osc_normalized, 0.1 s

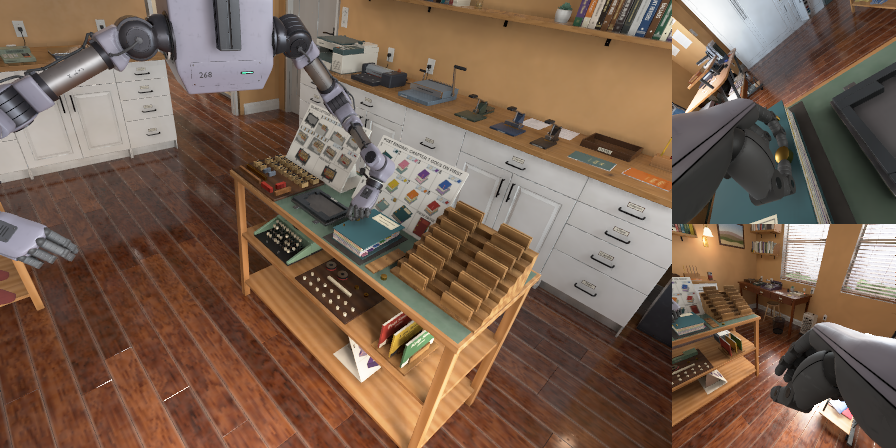R 419 -479 307, -19 49 -85, 81 57 15, 14, tips 15 32 125, 22 62 125, 5 61 126, -11 40 66, -27 37 60. L 266 402 52, 1 1 -100, -33 94 0, 7, tips 14 -31 108, 22 -61 109, 5 -45 63, -12 -43 55, -28 -40 51. Base. Camera 1247 -357 867, -68 46 -56, 51 86 8

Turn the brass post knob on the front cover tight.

[0.000, 0.000, 0.000, 0.000, 0.000, 0.000, 0.71, 0.000, 0.000, 0.000, 0.000, 0.000, 0.000, 0.000, 0.000, 0.000, 0.000, 0.000, 0.000, 0.000, 0.000, 0.000, -0.001, -0.003, 0.001, -0.002, 0.000, -0.040, 1.00, -0.012, 0.075, 0.025, 0.006, -0.063, 0.032, 0.000, 0.000, 0.000, 0.000, 0.000, 0.000, 0.000, 0.000, 0.000, 0.000, 0.000, 0.000]
